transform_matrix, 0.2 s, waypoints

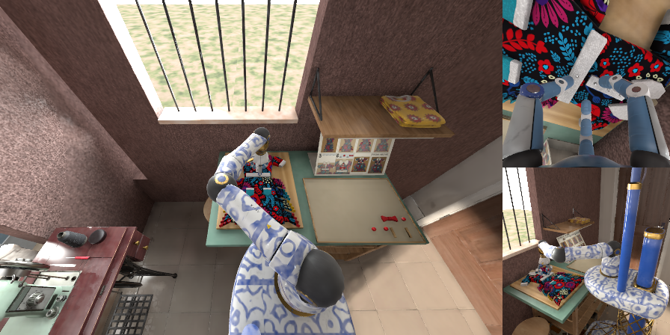R 596 107 80, 3 0 -100, 100 0 3, 44, tips 0 -30 147, 26 15 147, -26 15 147. Base. Head 0 52. Camera 16 151 826, 62 0 -78, 0 -100 0
matrix: -0.002 1.000 0.031 0.596 1.000 0.002 0.000 0.107 0.000 0.031 -1.000 0.080; gripper: 0.044; thumb: 0.000 -0.030 0.147; index: 0.026 0.015 0.147; middle: -0.026 0.015 0.147
base: 0.000 0.000 0.000
head: 0.002 0.900

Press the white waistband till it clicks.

matrix: -0.002 0.999 0.053 0.606 1.000 0.002 0.000 0.102 0.000 0.053 -0.999 0.082; gripper: 0.045; middle: -0.026 0.014 0.147
head: 0.003 0.900
